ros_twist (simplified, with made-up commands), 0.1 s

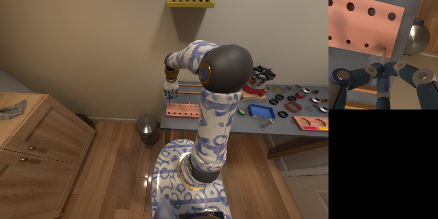R 477 84 124, 1 0 -100, 41 91 0, 2, tips 0 -8 146, 8 4 146, -8 5 146. Base. Camera 11 147 672, 56 -3 -83, -5 -100 0

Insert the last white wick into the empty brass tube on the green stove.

twist: {linear: {x: -0.030, y: -0.112, z: 0.082}, angular: {x: 0.00, y: 0.00, z: 0.00}}
gripper: {position: 0.002}
thumb: {thumb_x: 0.000, thumb_y: 0.000, thumb_z: 0.000}
index: {index_x: 0.000, index_y: 0.000, index_z: 0.000}
middle: {middle_x: 0.000, middle_y: 0.000, middle_z: 0.000}
cmd_vel: {linear: {x: 0.000, y: 0.000}, angular: {z: 0.00}}
